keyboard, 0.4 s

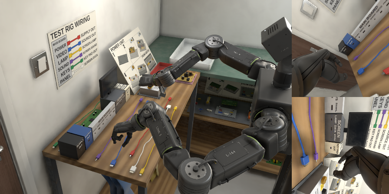R 4 744 1320, 0 64 77, -100 -7 5, 14, tips 12 21 104, 13 58 106, 5 36 63, -8 34 56, -18 33 50. L -98 729 837, -24 96 -16, 94 19 -29, 13, tips 13 -21 104, 13 -57 105, 5 -36 63, -8 -34 56, -18 -33 50. Base. Camera 851, 0 53 85, 100 -1 0

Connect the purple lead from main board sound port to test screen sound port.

R> a12 f22 w6 e7 x1 L> a42 f30 w22 k16 q1 j2
